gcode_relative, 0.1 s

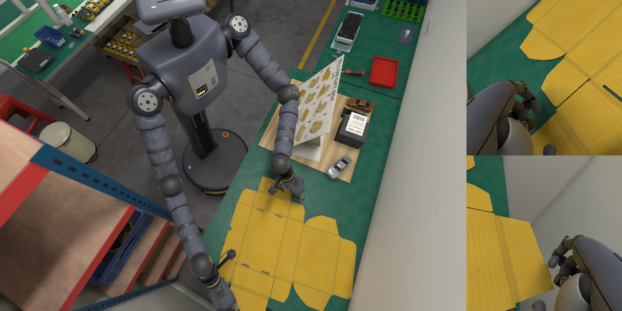R 697 -481 827, 16 -4 -99, 96 -24 17, 30, tips 16 16 107, 16 78 107, 6 43 75, -10 40 66, -22 39 59. L 611 -23 828, -10 -10 -99, -96 -27 12, 29, tips 16 -16 107, 16 -78 108, 6 -43 74, -10 -40 66, -22 -40 60. Base. Camera 648 -331 1815, -32 25 -91, 72 70 -6

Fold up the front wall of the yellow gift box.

T1 G91 G1 X0.0 Y0.0 Z0.0 A0.0 B0.0 C0.0 S30.0
T2 G91 G1 X0.0 Y0.0 Z0.0 A0.0 B0.0 C0.0 S29.4
